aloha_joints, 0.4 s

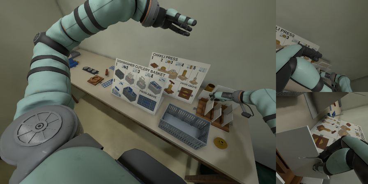R joints 57 36 -35 63 105 -68 -63, 641 -154 972, 47 6 -88, 1 100 7, 0, tips 13 33 105, 18 44 106, 3 45 105. L joints 87 79 -45 118 110 -56 138, 459 88 1364, 7 -97 -22, -90 -15 40, 81, tips 13 10 103, 18 -89 104, 3 -89 105. Torso joints 311. Base. Head 32 44. Camera 95 44 1440, 56 38 -73, 53 -85 -3
[1.513, 1.375, -0.790, 2.053, 1.920, -0.970, 2.407, 1.00, 0.013, 0.010, 0.103, 0.018, -0.089, 0.104, 0.003, -0.089, 0.105, 0.991, 0.624, -0.610, 1.092, 1.828, -1.186, -1.097, 0.00, 0.013, 0.033, 0.105, 0.018, 0.044, 0.106, 0.003, 0.045, 0.105, 0.311, 0.000, 0.000, 0.000, 0.558, 0.769]

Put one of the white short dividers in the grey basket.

[1.513, 1.376, -0.789, 2.054, 1.919, -0.970, 2.408, 1.00, 0.013, 0.010, 0.103, 0.018, -0.089, 0.104, 0.003, -0.089, 0.105, 1.065, 0.716, -0.621, 1.277, 1.854, -1.274, -0.857, 0.00, 0.014, 0.045, 0.101, 0.018, 0.038, 0.103, 0.003, 0.041, 0.103, 0.311, 0.000, 0.000, 0.000, 0.558, 0.769]
